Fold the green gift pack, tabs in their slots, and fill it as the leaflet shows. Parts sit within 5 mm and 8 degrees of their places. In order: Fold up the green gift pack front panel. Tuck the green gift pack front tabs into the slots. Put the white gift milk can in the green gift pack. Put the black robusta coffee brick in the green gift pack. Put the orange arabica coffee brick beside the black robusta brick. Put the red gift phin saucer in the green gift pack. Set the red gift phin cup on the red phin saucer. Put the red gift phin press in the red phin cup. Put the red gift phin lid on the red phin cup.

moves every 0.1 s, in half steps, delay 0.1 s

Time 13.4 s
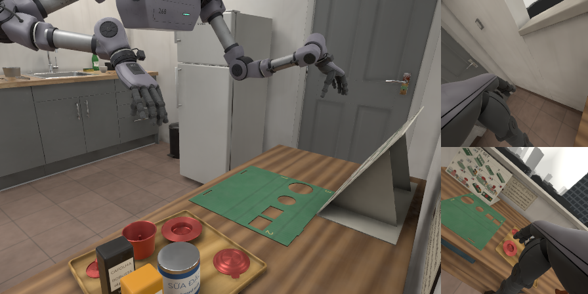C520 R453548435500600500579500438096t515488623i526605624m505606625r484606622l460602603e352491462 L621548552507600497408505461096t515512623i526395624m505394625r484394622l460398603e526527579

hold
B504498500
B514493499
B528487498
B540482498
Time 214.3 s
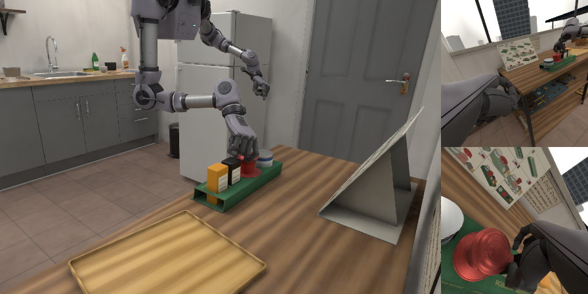C520 R517586454480597483565500424013t515527608i523565609m505544574r489540566l473538559e436548513 L550569624476589462437516576000t533422595i526389621m505460564r489462559l473464555e486492697

R496480498
R488468495
R465456488
R439450481
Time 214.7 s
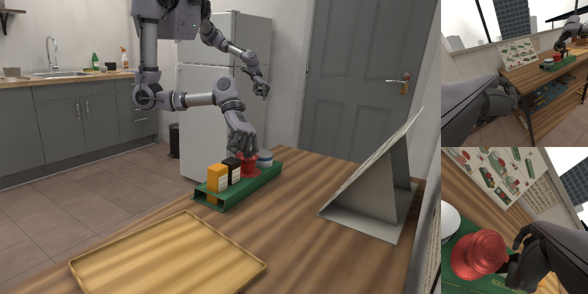C520 R515581453480597483565500424012t515527608i523565609m505544574r489540566l473538559e433548511 L550569624476589462437516576000t533422595i526389621m505460564r489462559l473464555e486492697

R411448472
R392450463
R396458465
R406462468500500500500
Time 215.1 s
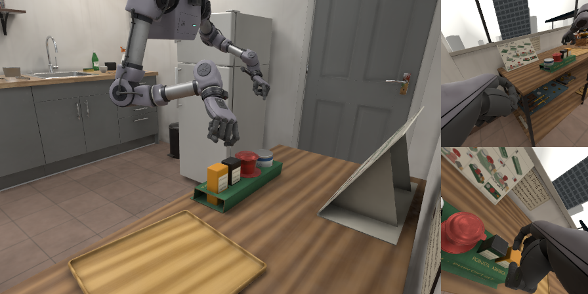C520 R498571448481597483565500424012t515527608i523565609m505544574r489540566l473538559e415543498 L550569624476589462437516576000t533422595i526389621m505460564r489462559l473464555e486492697

R423468476
R443476481
R465486488
R486494497
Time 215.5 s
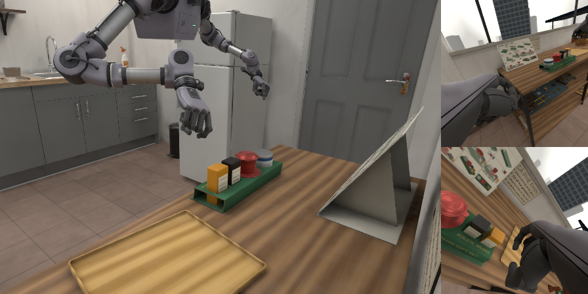C520 R480564442481597483566500424012t515527608i523565609m505544574r489540566l473538559e391511462 L550569624476589462437516576000t533422595i526389621m505460564r489462559l473464555e486492697

hold
hold
hold
hold
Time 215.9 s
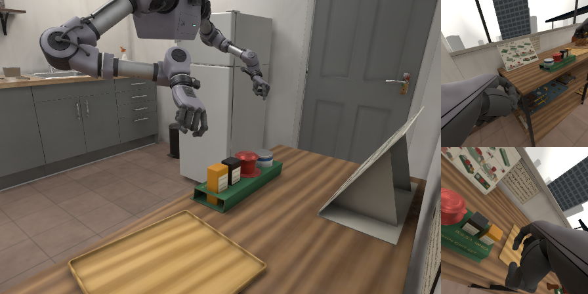C520 R479564442481597483565500424012t515527608i523565609m505544574r489540566l473538559e390509460 L550569624476589462437516576000t533422595i526389621m505460564r489462559l473464555e486492697

hold
hold
hold
hold
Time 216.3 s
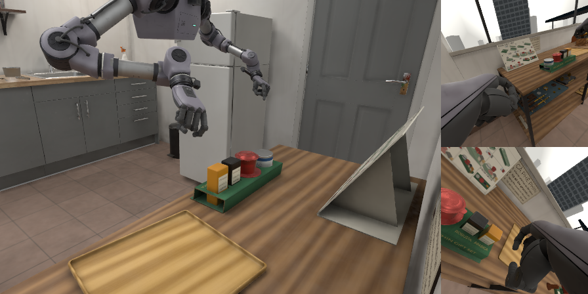C520 R479564442481597483565500424012t515527608i523565609m505544574r489540566l473538559e390509460 L550569624476589462437516576000t533422595i526389621m505460564r489462559l473464555e486492697

hold
hold
hold
hold
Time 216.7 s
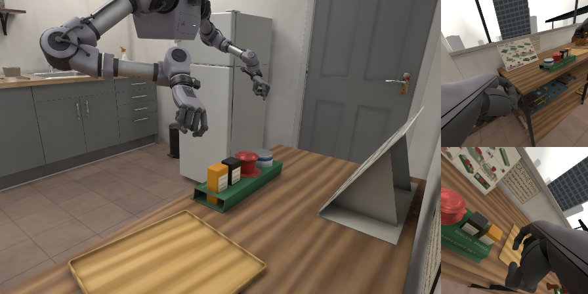C520 R479564442481597483565500424012t515527608i523565609m505544574r489540566l473538559e390509460 L550569624476589462437516576000t533422595i526389621m505460564r489462559l473464555e486492697

done
